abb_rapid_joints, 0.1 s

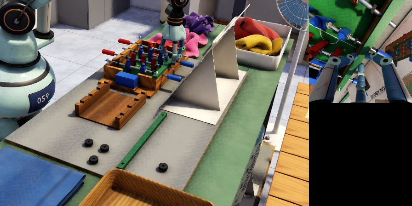R joints -39 34 90 -8 48 44, 407 351 92, 1 1 -100, 100 1 1, 22, tips 0 -18 147, 17 11 148, -16 11 147. Torso joints 230. Base. Camera 885 -962 726, -32 79 -52, 91 41 6
MoveAbsJ [-39.4,34.3,90.0,-8.4,47.5,44.2], vmax, fine, tool0;
g_MoveTo 21.9;
Set_thumb [0.0,-17.6,147.4];
Set_index [16.6,10.9,147.9];
Set_middle [-16.0,11.0,147.4];
Set_torso [229.6];
Set_base [0.0,0.0,0.0];

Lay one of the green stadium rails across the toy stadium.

MoveAbsJ [-39.4,34.4,90.0,-8.4,47.5,44.2], vmax, fine, tool0;
g_MoveTo 27.0;
Set_thumb [0.0,-21.2,147.4];
Set_index [19.6,12.7,147.9];
Set_middle [-19.0,12.8,147.5];
